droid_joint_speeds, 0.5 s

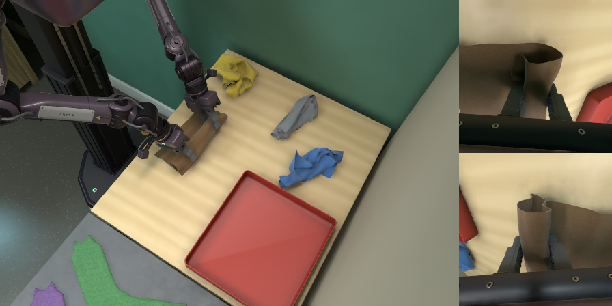R joints -8 19 -48 86 15 -38 -53, 384 -48 827, 52 17 -84, -85 0 -53, 33. L joints -19 13 -29 89 6 -34 -66, 383 91 826, 51 -18 -84, 85 -1 52, 30. Torso joints 947. Base. Camera 799 -510 1957, -24 42 -88, 85 53 2

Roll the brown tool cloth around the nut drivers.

[-0.06, 0.01, -0.20, -0.10, 0.44, 0.45, -0.14, 0.67, -0.11, 0.01, -0.09, -0.09, 0.28, 0.56, -0.15, 0.73, -0.001, 0.000, 0.000, 0.000]
